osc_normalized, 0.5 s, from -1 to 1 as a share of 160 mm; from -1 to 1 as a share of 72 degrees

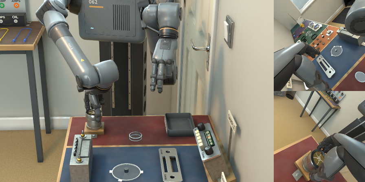R 497 29 871, 0 1 -100, -84 -55 -1, 66, tips 17 5 123, 27 87 125, 6 88 125, -13 40 66. L 544 268 1039, 0 0 -100, -100 0 0, 96, tips 17 13 122, 29 -106 123, 6 -107 125, -13 -40 67. Camera 1887 454 1631, -89 -17 -42, -19 98 0

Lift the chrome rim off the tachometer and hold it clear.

[0.003, -0.005, 0.002, 0.005, 0.006, -0.788, -0.36, 0.000, 0.000, 0.000, 0.000, 0.000, 0.000, 0.000, 0.000, 0.000, 0.000, 0.000, 0.000, 0.000, 0.000, 0.000, 0.000, 0.000, 0.000, -1.00, 0.000, 0.000, 0.000, 0.000, 0.000, 0.000, 0.000, 0.000, 0.000, 0.000, 0.000, 0.000]
